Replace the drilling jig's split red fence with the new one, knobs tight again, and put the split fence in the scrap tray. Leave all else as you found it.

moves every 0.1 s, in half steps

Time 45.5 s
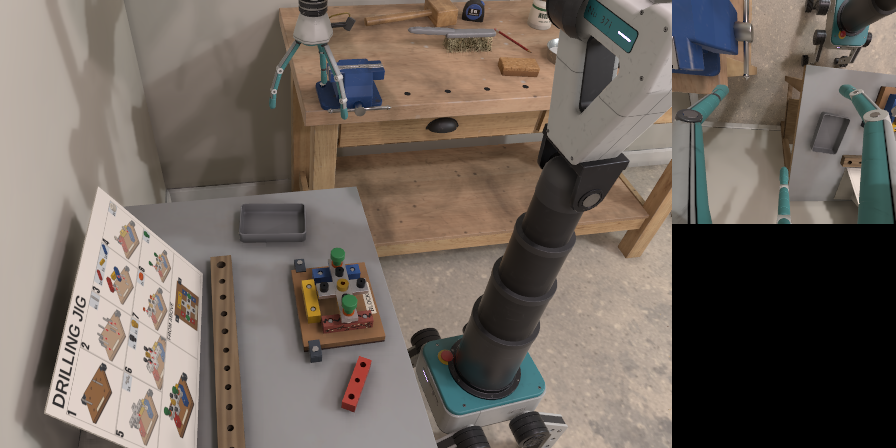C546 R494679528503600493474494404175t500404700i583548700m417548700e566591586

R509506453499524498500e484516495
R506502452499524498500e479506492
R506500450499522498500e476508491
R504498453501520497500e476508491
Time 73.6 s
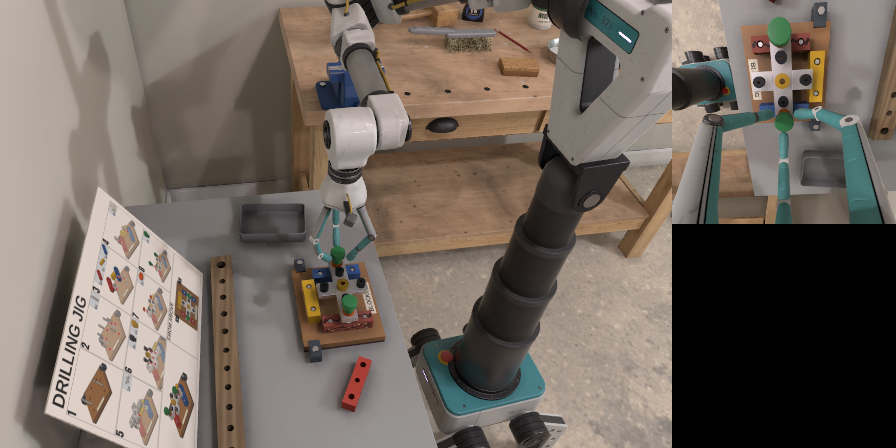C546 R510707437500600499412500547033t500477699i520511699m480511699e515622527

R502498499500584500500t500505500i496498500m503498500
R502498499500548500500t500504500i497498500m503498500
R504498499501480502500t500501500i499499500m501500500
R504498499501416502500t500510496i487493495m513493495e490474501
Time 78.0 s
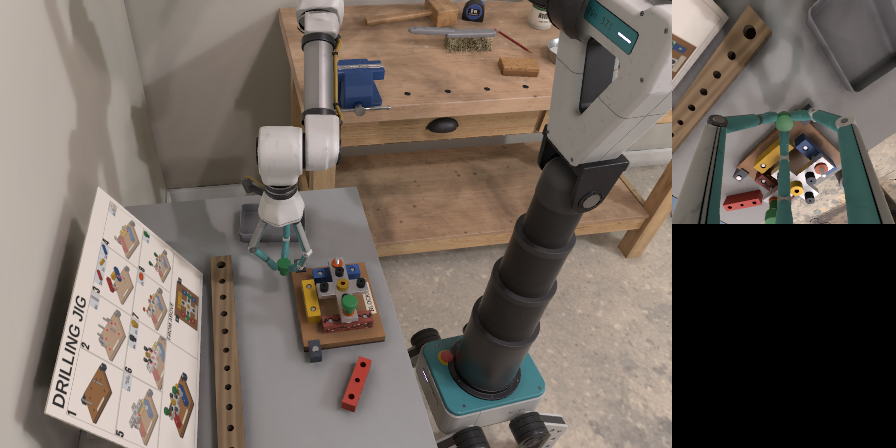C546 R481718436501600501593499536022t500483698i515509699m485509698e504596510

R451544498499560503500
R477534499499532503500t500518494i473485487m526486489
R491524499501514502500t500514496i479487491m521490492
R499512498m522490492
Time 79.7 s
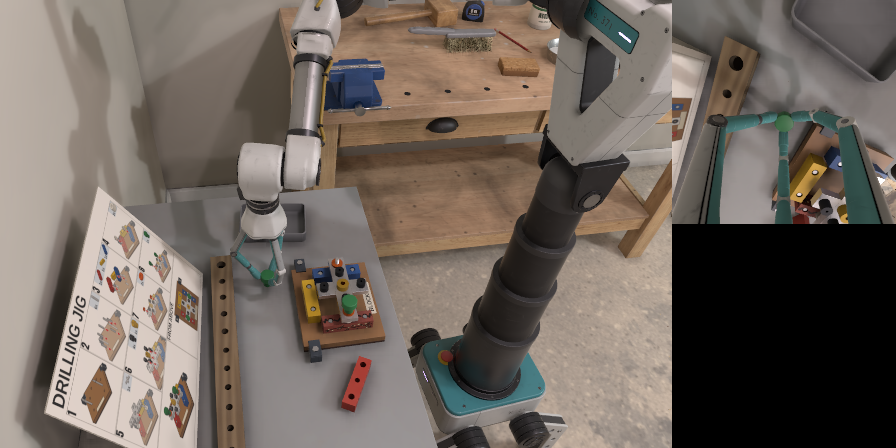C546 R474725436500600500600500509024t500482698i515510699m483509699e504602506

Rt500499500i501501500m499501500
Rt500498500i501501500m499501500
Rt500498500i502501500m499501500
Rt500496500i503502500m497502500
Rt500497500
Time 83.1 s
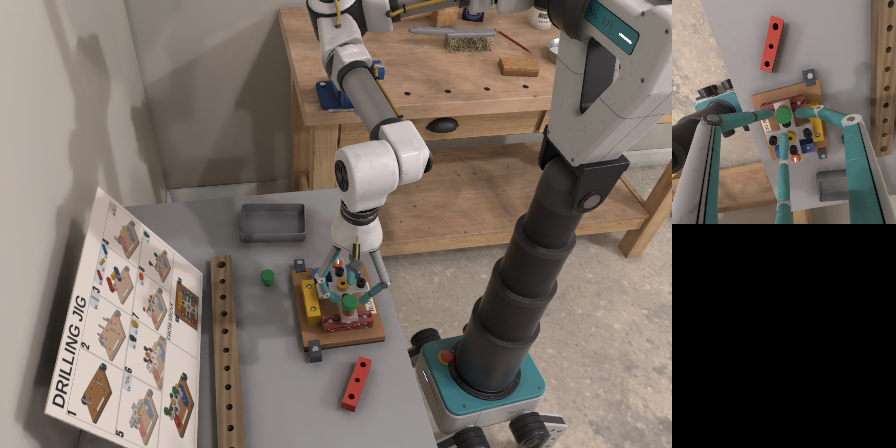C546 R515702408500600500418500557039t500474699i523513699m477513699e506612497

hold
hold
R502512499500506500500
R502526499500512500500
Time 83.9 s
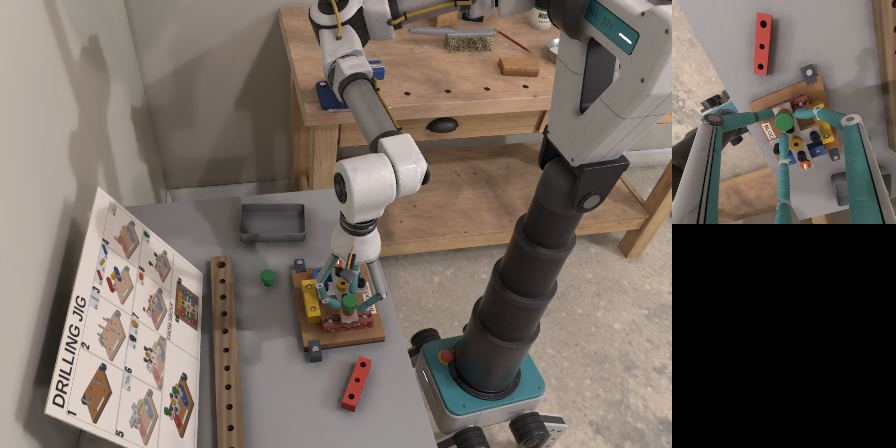C546 R515708408501600500425501567034t500477699i521512699m479512699e507617497

R501500497t500505500i496498500m504498500
Rt500505500i496498500m503498500
Rm503498500
Rt500506498i494496498m506496498
Rt500517494i480488492m520488492
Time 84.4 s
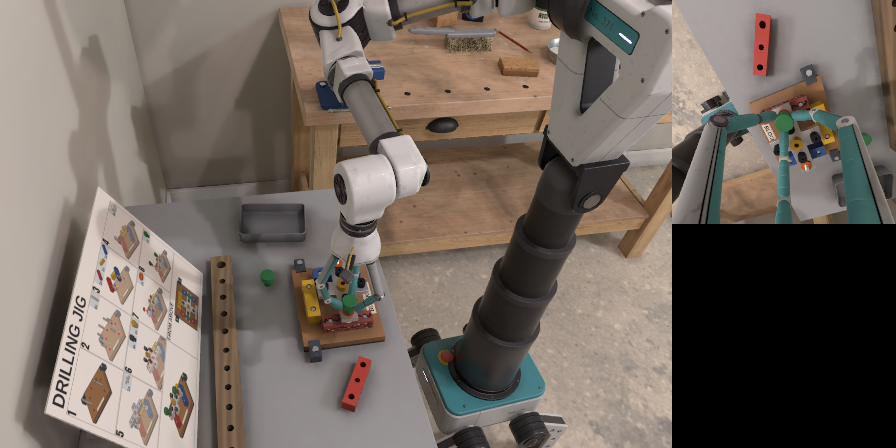C546 R515708407501600500426501567025t500482699i516510699m483510699e507617497

R502498499501492502500t500524490i470482486m530483486
R502498499501450502500t500522491i473484487m527485488e496484499
R502498499500404500500t500514495i482489492m518490493
R502496499500370500500t500516494i479486491m522489491e488458495
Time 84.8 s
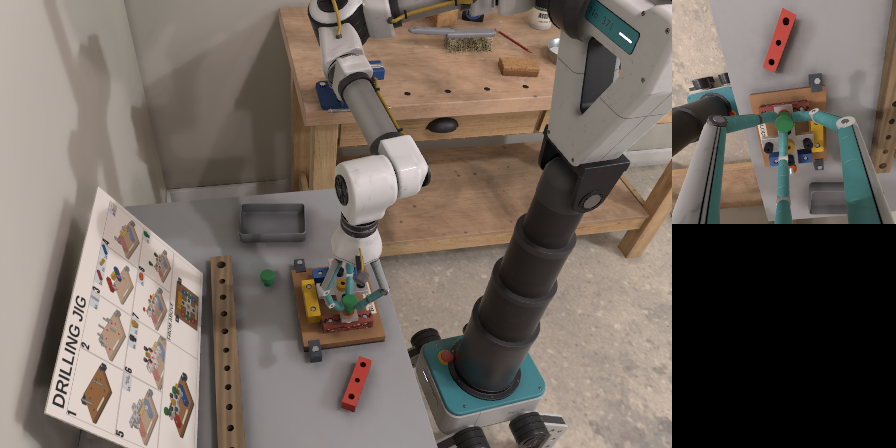C546 R515708407500600500407500536023t500483698i515510699m483508699e507615496

R502496499500358500500t500516495i481486492m522490492
R502496499500356500500t500517494i480485491m523490491e488454489
R502498499500356500500t500518494i479485491
R502498499500356500500
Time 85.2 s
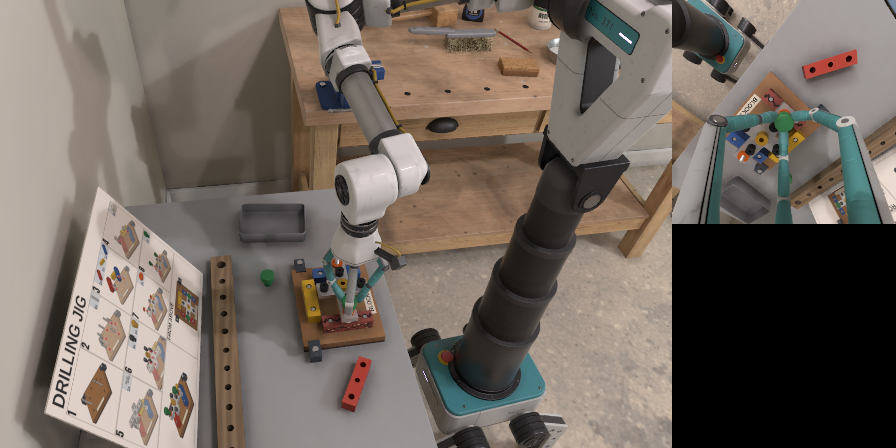C546 R515708408500600500413500450023t500483698i515509699m484509698e505607494

R501496497500354500500e493460490
R501496497500354500500
R501496497500354500500
R501496497500356500500t500517494e496466487
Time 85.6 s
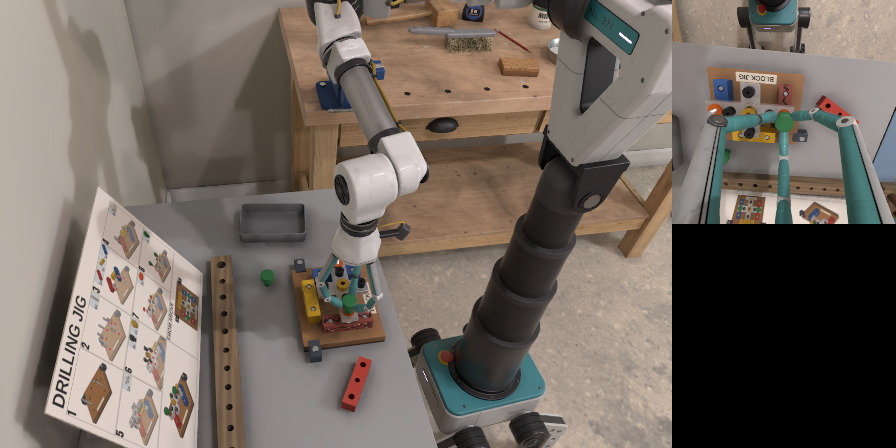C546 R515708408500600500485500401023t500483698i516509699m484509698e503601492

R503496497500356500500t500520493i476484489m526488489
R503498497500354500500t500517495i479486491m522490492e497460482
R503496497500354500500
R504496499501354502500t500520494i476484489m526488490
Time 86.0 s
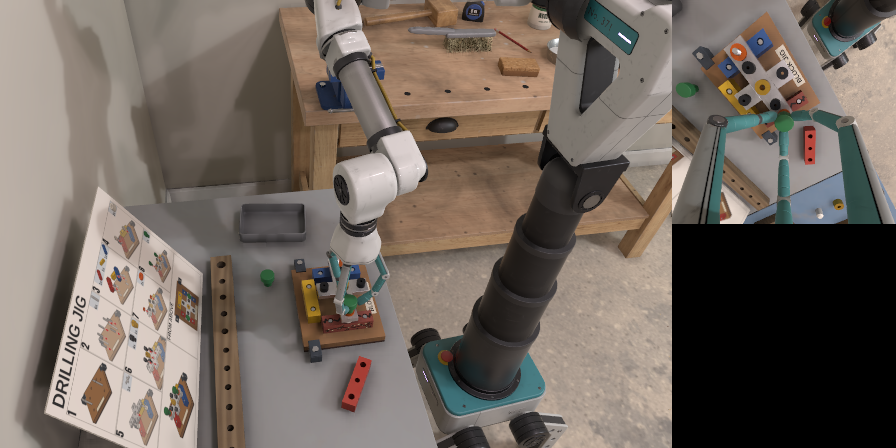C546 R515708408500600500568500427023t500482699i516509699m484509698e503594489

R504498499501356502500t500523492i473482487m529486488
R504498499500354500500t500517495i479486491m522490492e500468481
R504498499502354499500t500516495i480486491m521491492
R504498499500354500500
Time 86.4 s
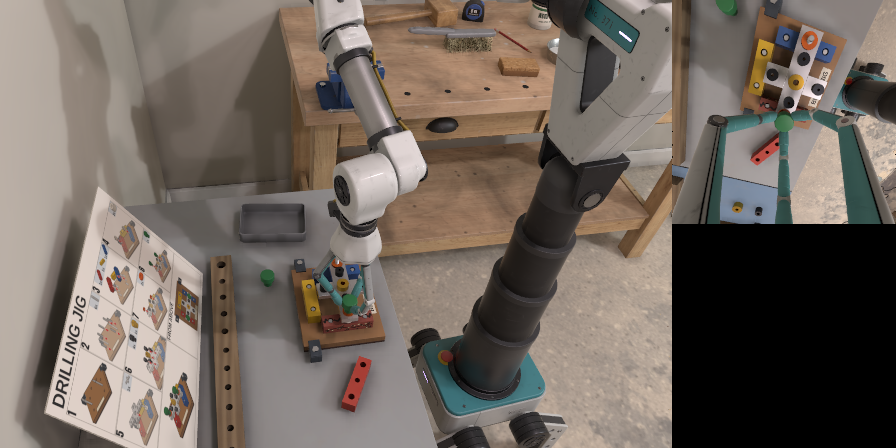C546 R515708407500600500600500508023t500482699i516509699m484509698e503589486

R504498499500356500500i481487492
R504496499500356500500t500516495m520491493
R504498499500354500500e503470482
R504498499500354500500t500518494i477485490m523489491
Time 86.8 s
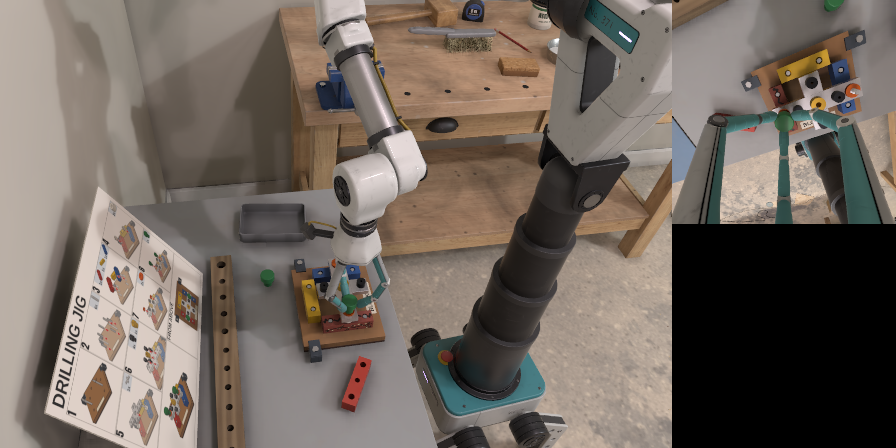C546 R515708407500600500556500583023t500482699i516509699m485509698e503584483

R504496499500364500500t500512496i485490494m515493495
R502496499500406500500t500504499i495497499m505498499
R502498499500464500500t500499500i501500500m499500500
R502498499500538500500t500499500i501500500m499500500
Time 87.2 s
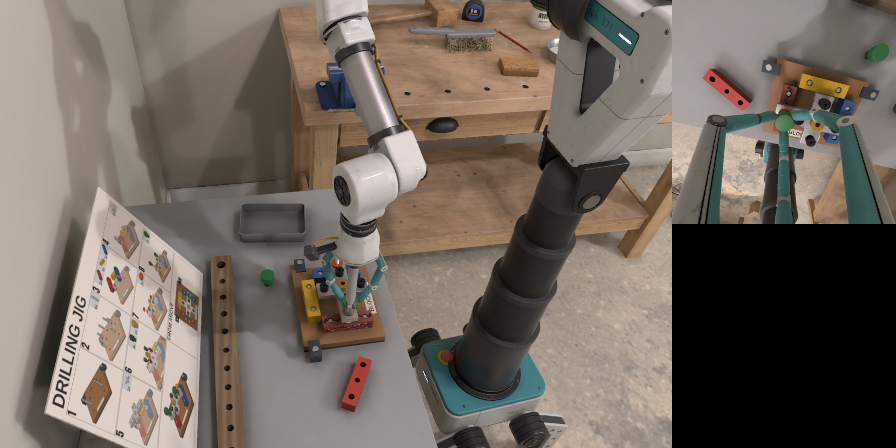C546 R515708407500600500512500599026t500481699i518510699m483509699e504581481

R502498499501596502500t500498500i501500500m499501500e497512511
R502498499501630502500t500498500i501501500m498501500
R502498499501642502500t500497500i502502500m497501500
R502500499500646500500e497528518
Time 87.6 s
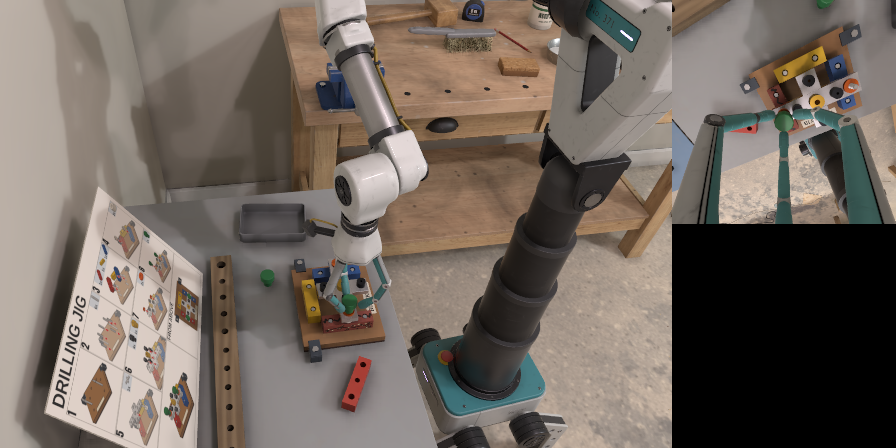C546 R515708408500600500578500563032t500478699i520511699m481511699e503585483

R502498499500646500500t500498500m498501500
R502498499500644500500i501501500m499501500
R503496497500644500500t500499500m499501500e499526517
R503498497500646500500i501501500
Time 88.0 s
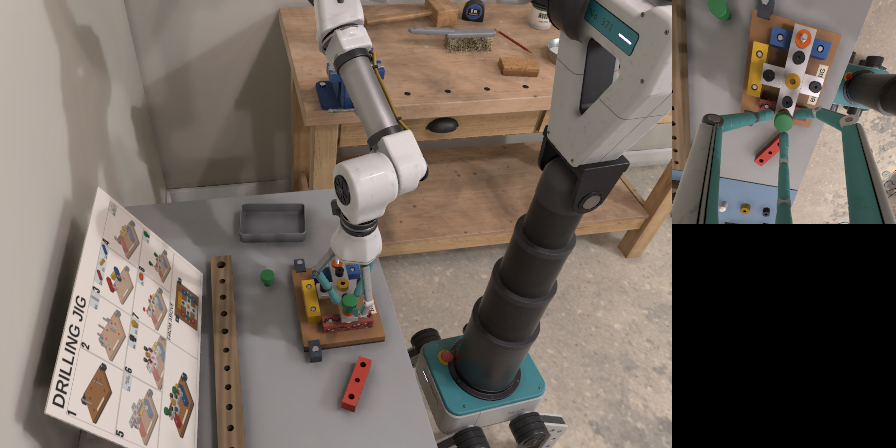C546 R515708407500600500598500478035t500476699i521512699m479512699e503590486

R502498499500646500500t500499500
R502500499500646500500e501532516
R502500499500644500500
R504498499500644500500e502526512
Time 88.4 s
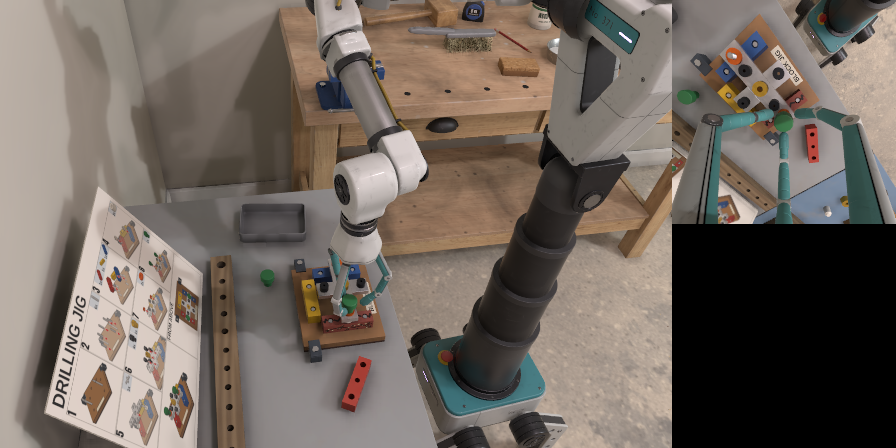C546 R515708408500600500544500410036t500475699i522512699m479512699e503595489

R502498499502646499500
R502498499500646500500
R501498497500646500500
R504498499500644500500e505534515
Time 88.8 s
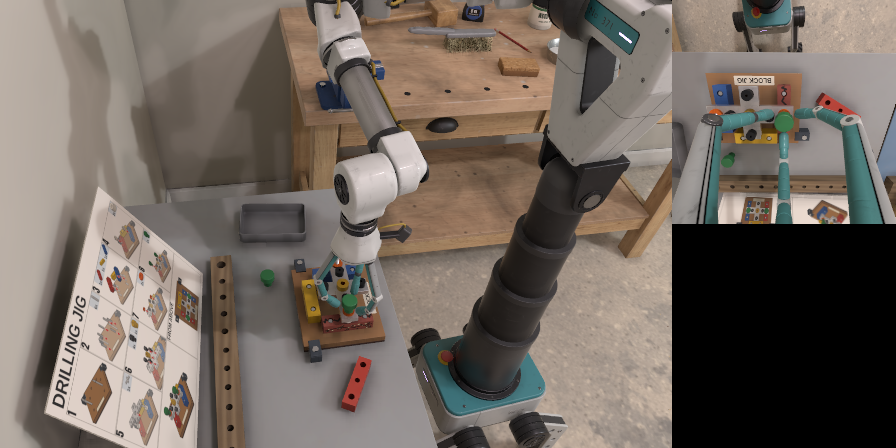C546 R515708407500600500457500410036t500475699i522512699m479512699e504601492

R501498497500644500500
R502498499500644500500
R502500499500646500500e507536517
R504498499500646500500
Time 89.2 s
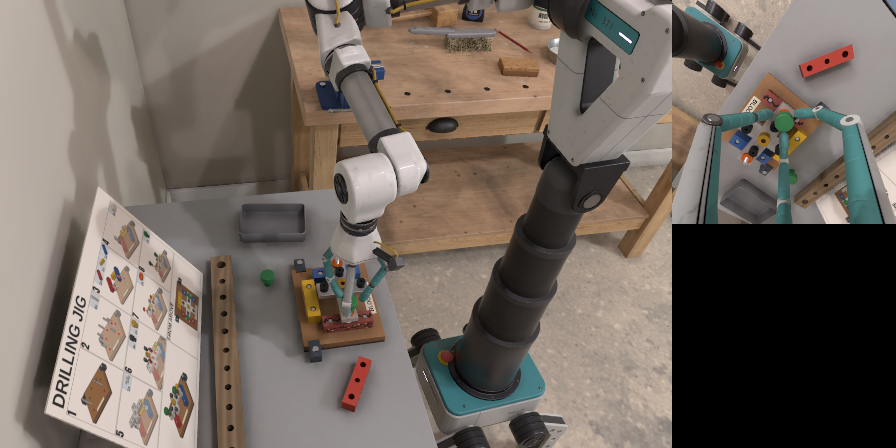C546 R515708408500600500403500477036t500475699i522512699m479512699e505608495

R504498499500644500500t500502500i498499500m502499500
R502498499500632500500t500504500i496498500m504498500e509534510
R502498499500614500500i496498500
R501498497500584500500t500504500i496498500m503498500
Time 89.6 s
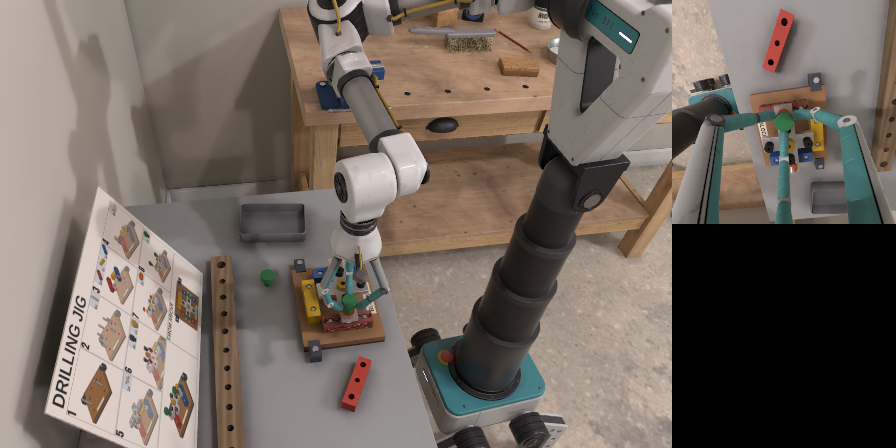C546 R515708408500600499415501553028t500479699i518510699m482510699e506614497

R503500497500546500500t500504500i496498500m503498500
R504498499501478502500t500499500i499499500m501499500
R504498499501414502500t500511496i484491494m515491494e491472492
R504498499500374500500t500522491i471483486m529483487
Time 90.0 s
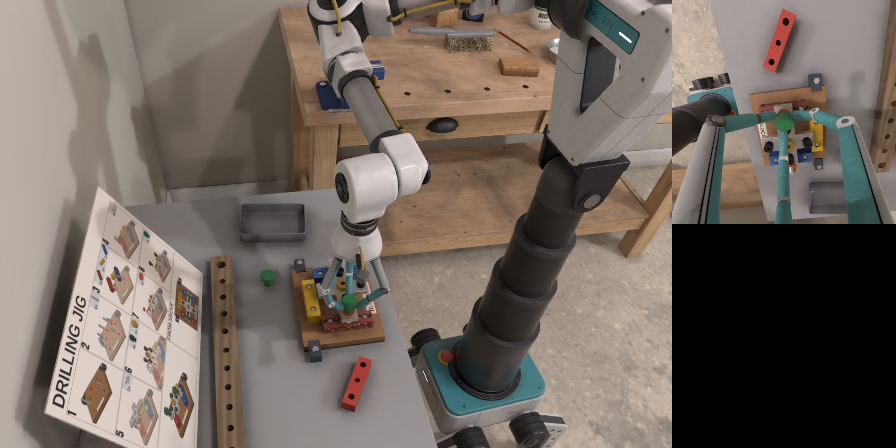C546 R515708408500600500407500535024t500482698i516510699m484508699e506614496

R501498497500360500500t500524490i468481484m532483485
R502498499500356500500t500523492i469480485e490458488
R502496499500354500500t500524491i468478484m535483484
R502498499500354500500t500525491i468477483m536483483
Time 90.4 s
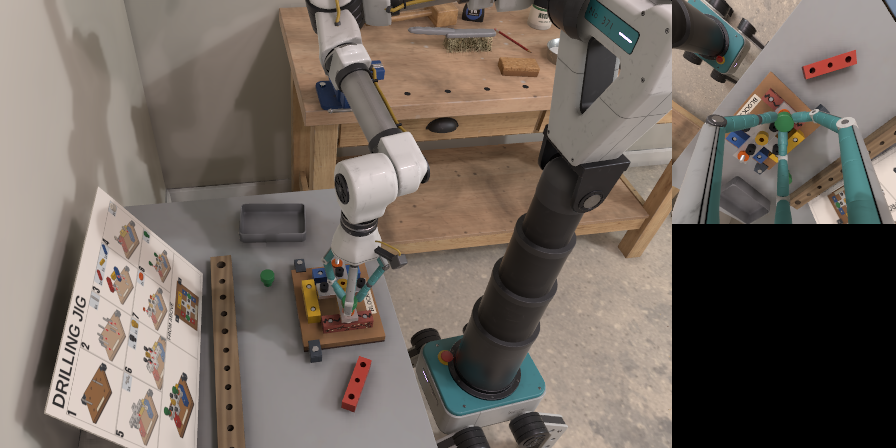C546 R515708408500600500414500450022t500483697i514511698m484507698e504606494

R501498497500356500500i467476482m537483482e493462485
R501496497500356500500t500526490i466475482m538483482
R501496497500354500500t500527490i466475481m539483481
R503498497500354500500i465475481m540483481e496466487
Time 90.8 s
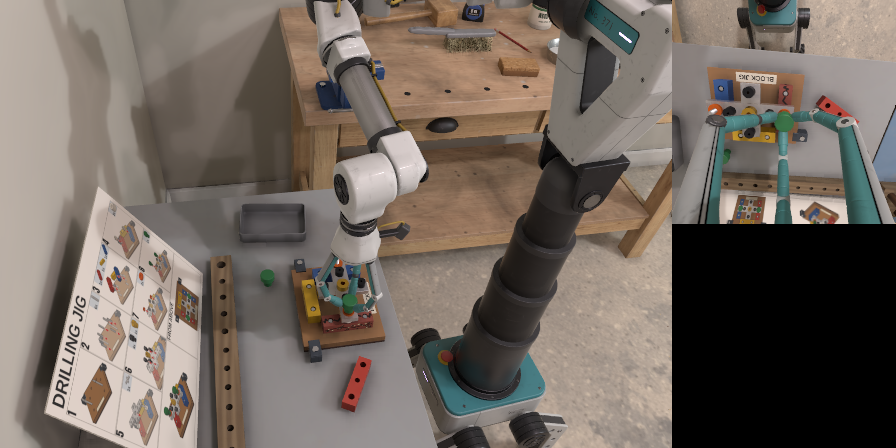C546 R515708408500600500485500401022t500483697i515510698m484507698e503600492

R503496497500354500500t500528489i464474480m540482480
R504498499501356502500
R504496499501356502500e499466482
R504496499500354500500
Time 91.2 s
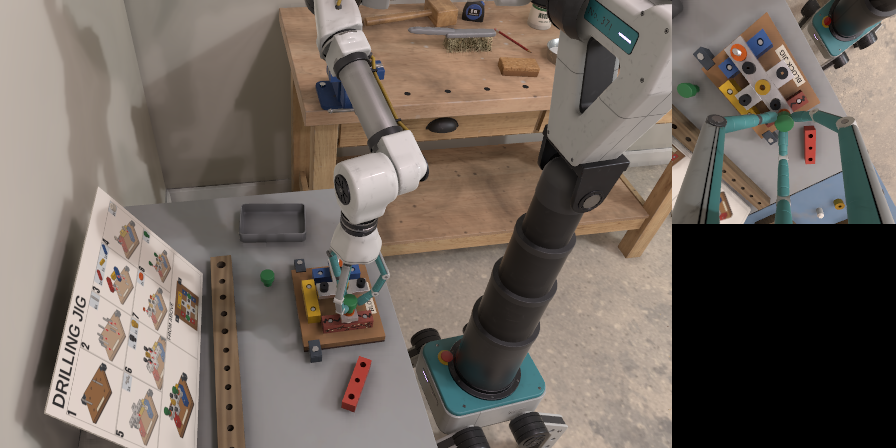C546 R515708408500600500568500426022t500483697i515510698m484508698e503594489

R504496499500354500500m540483480
R504496499500354500500e500470485
R504498499501354502500
R504496499501354502500
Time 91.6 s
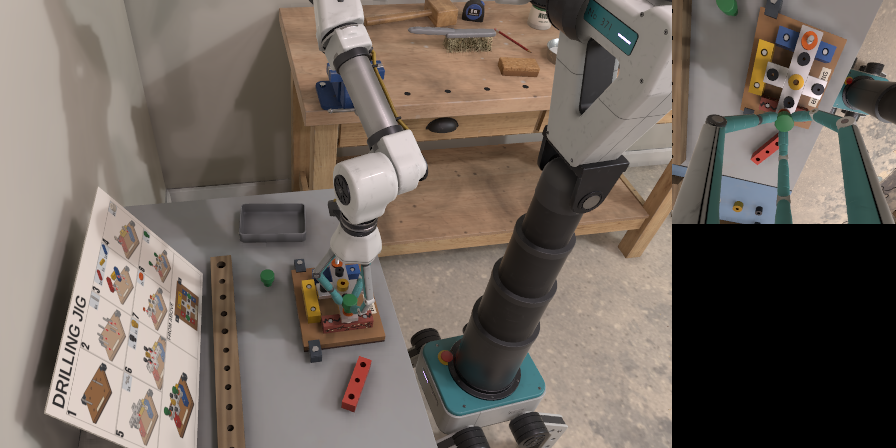C546 R515708407500600500600500508022t500483697i515510698m485508698e503589486

R504496499500356500500e500472487
R504496499500356500500i464474480m541484480
R504498499500354500500
R504498499501354502500e502474487
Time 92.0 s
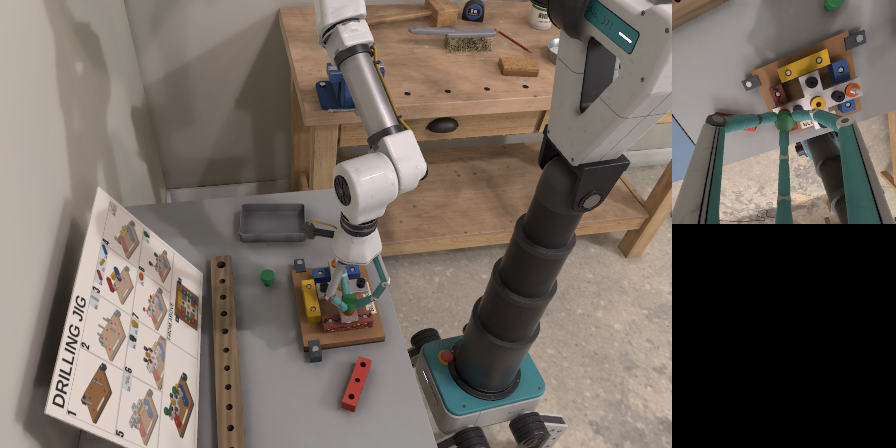C546 R515708407500600500556500583022t500483697i516509699m486509698e503584483

R502496499501364502500
R502496499500406500500i462476480m538482481
R500498500500452500500
Rt500524491i463481483m532481484
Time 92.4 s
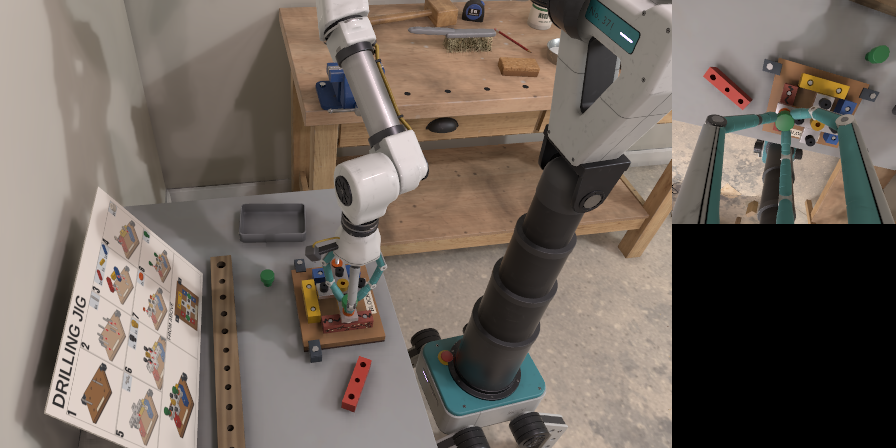C546 R515708407500600500507500600022t500483697i518507699m488511698e504581481

Rt500517495i471486488m524485489
Rt500521493i467484485m528483487
Rt500517495i473487489m523486490
R500498500500502500500t500506498i491495497m508496497
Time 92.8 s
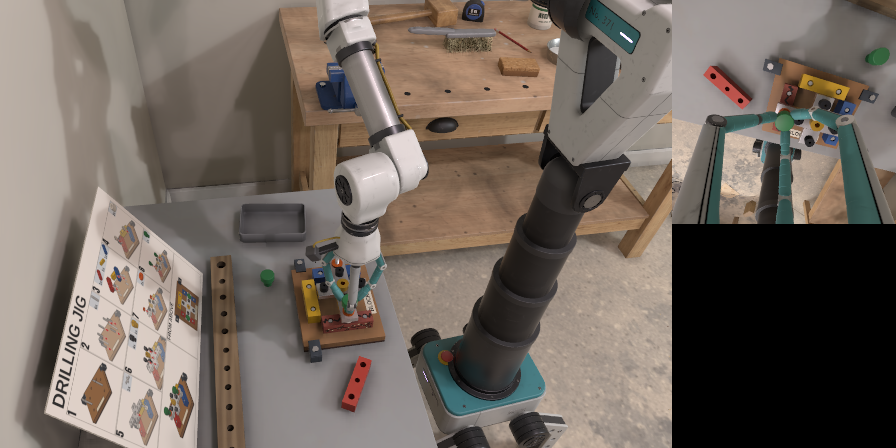C546 R515708407500600500506500600023t500482698i517507699m487510698e504581481

R500498500500512500500t500500499i501500500m500501500
R499498498500554500500t500499500m499501500e499504504
R501498497500600500500t500499500i501501500m499501500
R502498499500632500500t500498500i502501500m499500500
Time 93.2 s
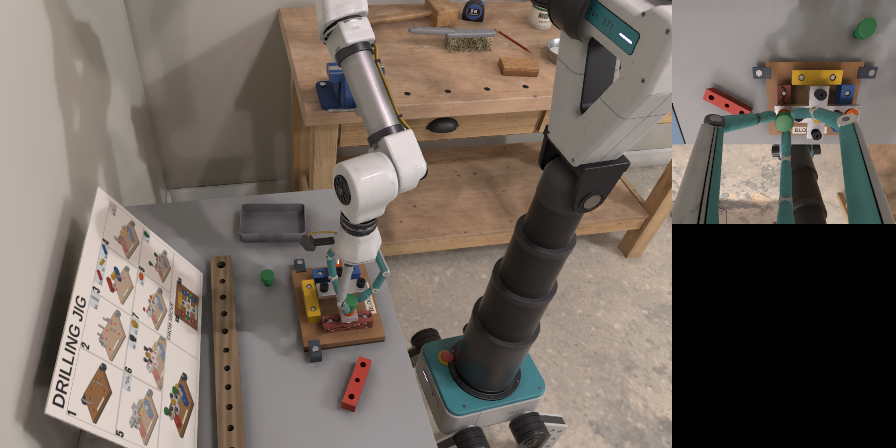C546 R515707407500600500543500590028t500480698i519508699m485513699e503582482

R504498499500642500500
R504498499500644500500i501501500e496526514
R504498499500646500500t500501500
R504498499500646500500
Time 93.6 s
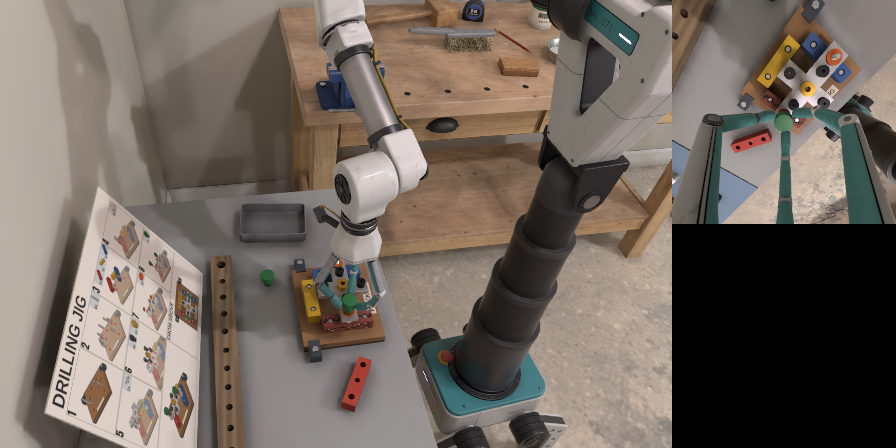C546 R515707408500600500597500523030t500479698i521509699m484512699e503586485

R502500499500646500500e499530517
R502498499502646499500t500501500
R502498499502646499500
R503498497500644500500e500528515
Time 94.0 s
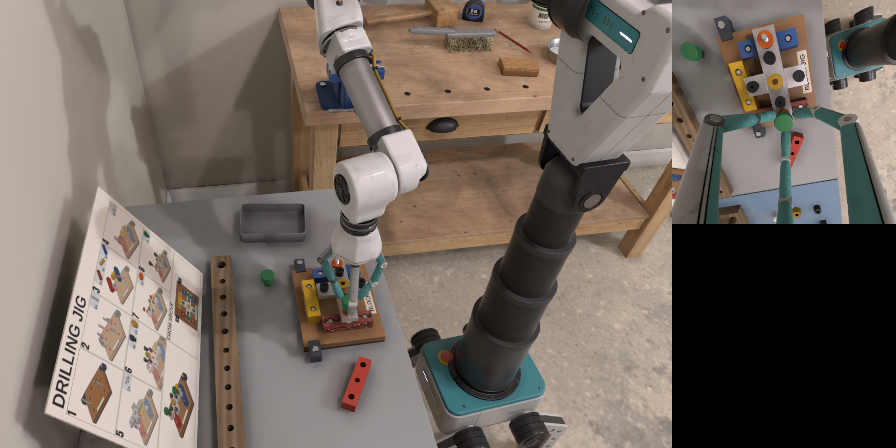C546 R515707408500600500578500438029t500480698i521509699m484513699e503592488

R501500497500644500500
R502500499500644500500
R502498499500646500500e502530514
R504498499500646500500
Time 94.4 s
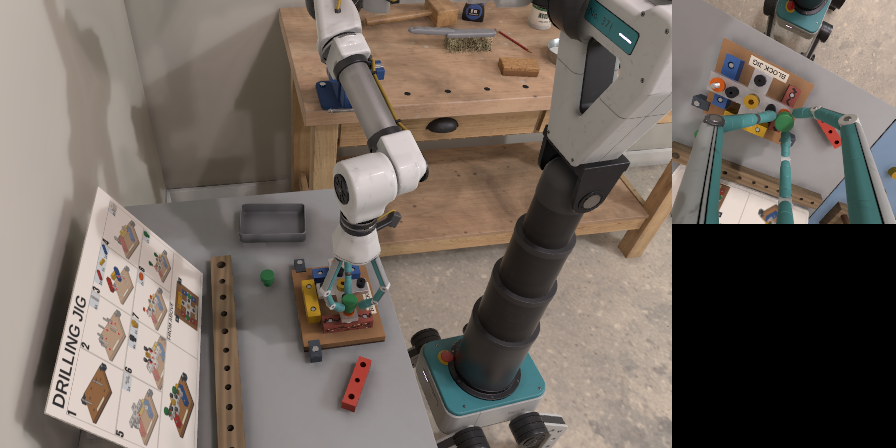C546 R515707408500600500500500400029t500480698i521509699m484512699e503597490

R503498497500646500500
R504498499500646500500e505536515
R502498499500644500500
R502498499500644500500
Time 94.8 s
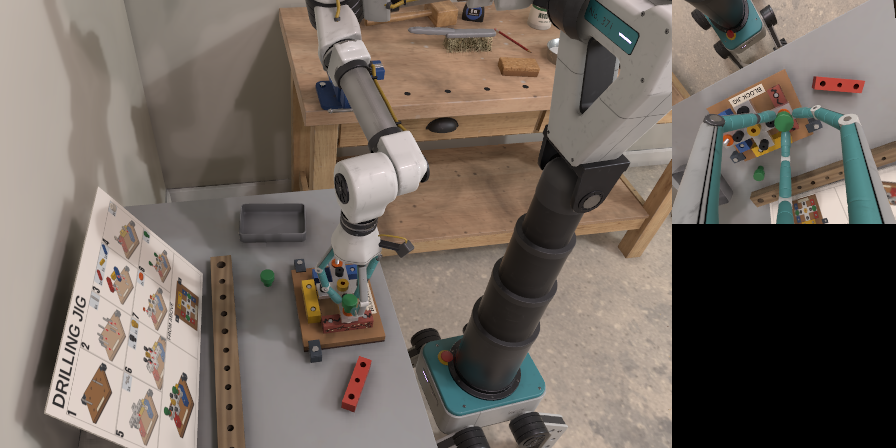C546 R515707407500600500422500437029t500480698i521509699m484513699e504603493

R502498499500644500500e507536517
R504498499500646500500
R502498499500644500500t500499502i497501501m497498501e508534512
R502500499500632500500t500501502i495500501
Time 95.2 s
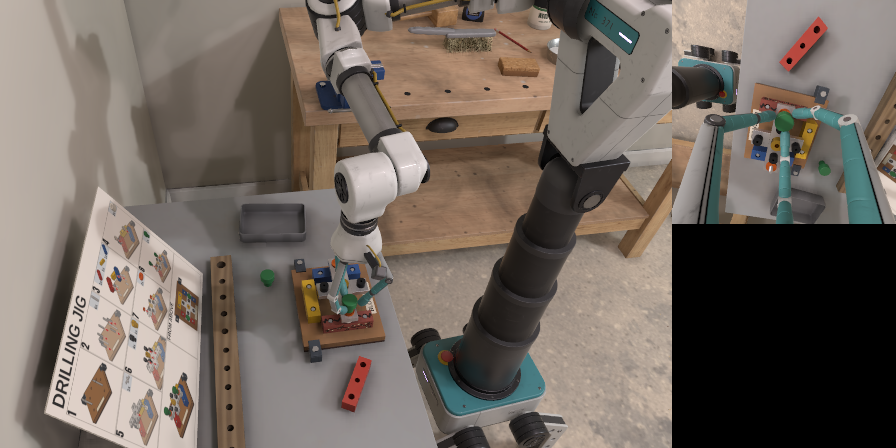C546 R515707408500600500402500521030t500479699i519510700m482511699e505610496

R501498497500614500500t500502501i495499500
R501498497500584500500t500504499i494497498m506496498
R504498499500548500500t500514495i482490492m519489493
R502498499501480502500t500517494i477489491m523487491e497488499
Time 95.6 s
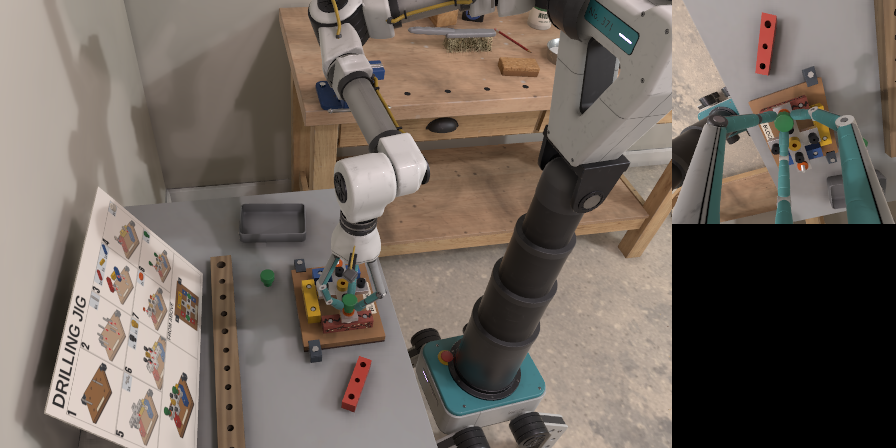C546 R515707407501600499422501562024t500482699i517508699m484510699e507615497

R504498499501414502500m520488492
R502498499501372502500i477490491m521488492
R502498499500358500500t500518494i475487490m524486490e489458491
R502498499500356500500t500514495i480489492m520489492
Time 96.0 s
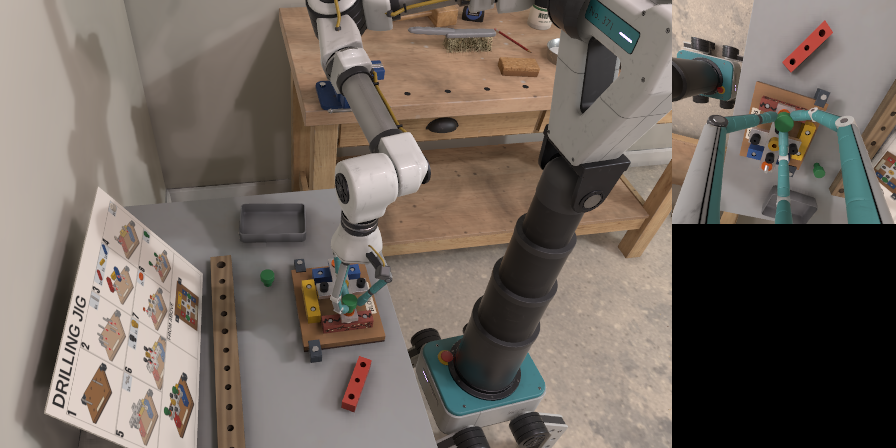C546 R515708407500600500400500492023t500483698i515508699m483509699e505610495

R502496499500356500500
R502498499500356500500t500515495i479489492m522489492e492460488
R502498499500354500500t500514495i480489492m521489492
R502496499500354500500
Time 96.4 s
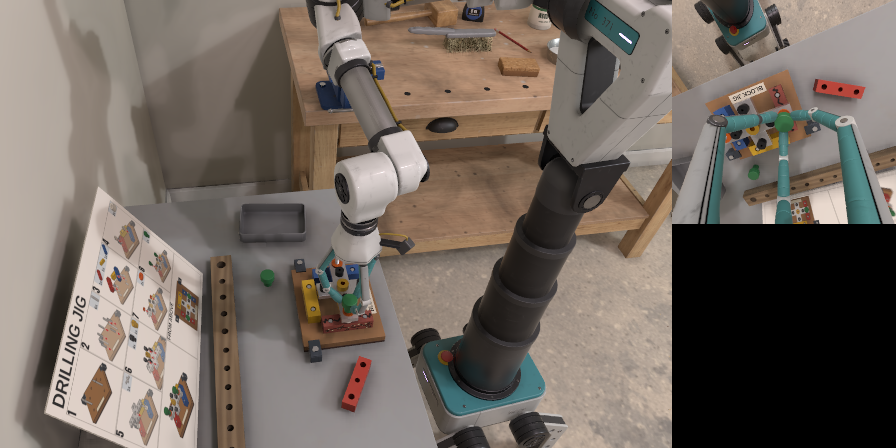C546 R515707408500600500444500417023t500483698i516508699m483509699e504603493

R501496497500354500500t500517494i476487490m524487490e495462485
R501498497501356502500t500515495i479489491m522489491
R501496497501356502500i478489491m523488491
R501496497500354500500t500517494i476488490m524488490e498468486
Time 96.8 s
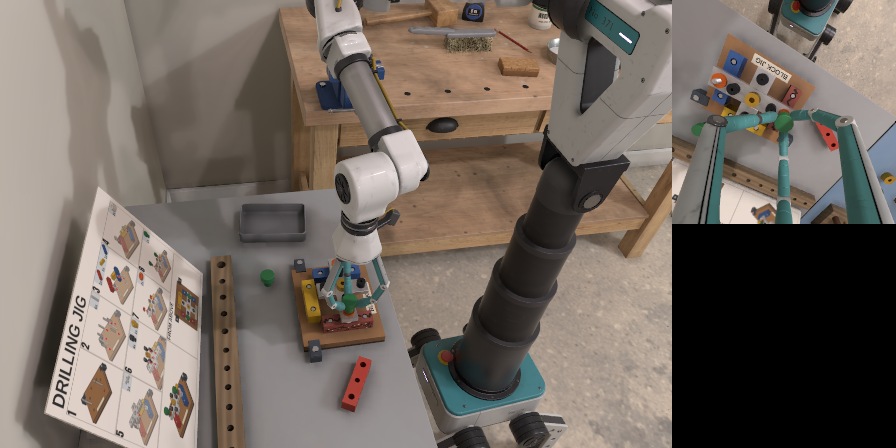C546 R515707408500600500529500404023t500482698i516508699m484509699e503597490

R501498497500354500500t500518494i475487489m526486489
R501498497500354500500t500521492i471485487m529485487
R503496497501356502500t500523491i468483485m532483485e500470485
R503496497501354502500
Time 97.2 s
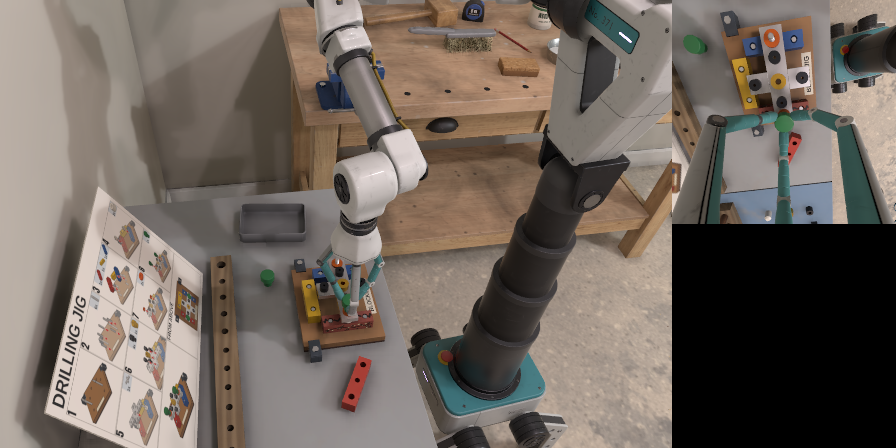C546 R515707408500600500588500453022t500483698i516508699m484509699e503591488

R503496497500354500500e500468481
R503496497500354500500m533482485
R504496499500356500500e500470487
R506496498500354500500
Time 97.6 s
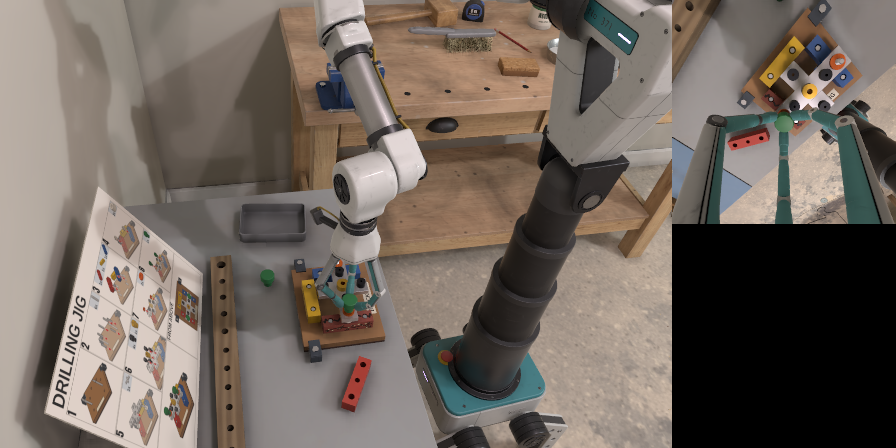C546 R515707408500600500587500550022t500483698i516508699m484509699e503586485

R506498498501354502500
R504496499500354500500e504472484
R504496499500364500500t500518494i475487489m525486489
R504496499500408500500t500506498i491495497m509495497
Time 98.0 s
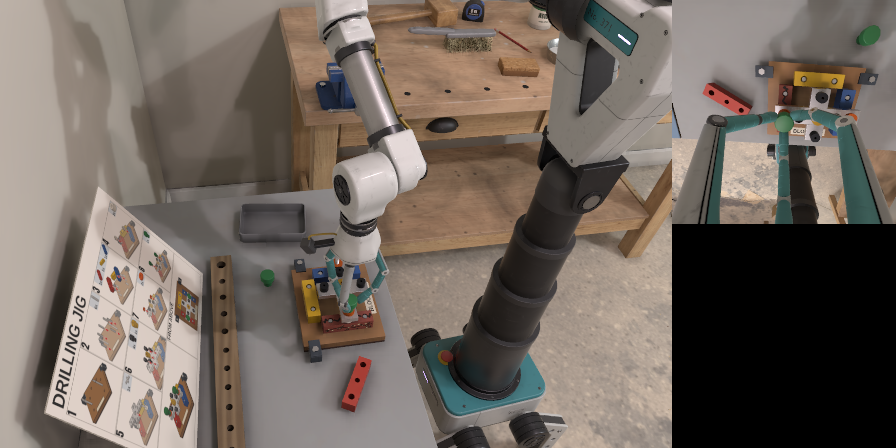C546 R515707407500600500519500598023t500483698i516508699m484509699e504581481

R504496499500464500500t500499500i501500500m499500500
R504498501500538500500t500499500i501500500m499500500
R504498501500596500500t500498500i501501500m499501500
R504498499500630500500t500498500i501501500m498501500e496520516
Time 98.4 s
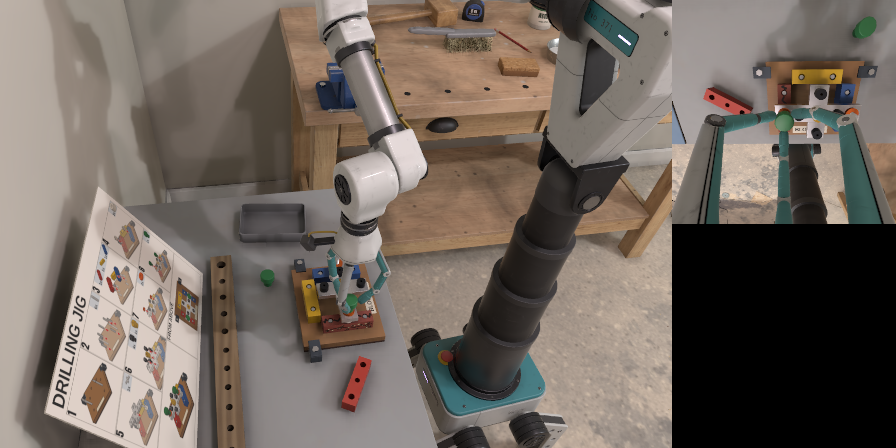C546 R515707407500600500544500590028t500480698i519508699m482510699e503582482

R502498499500642500500t500498500i501502500
R502498499501644502500m498501500
R502500499501646502500i501502500e498528520
R502498499500646500500t500499500i502502500m499501500
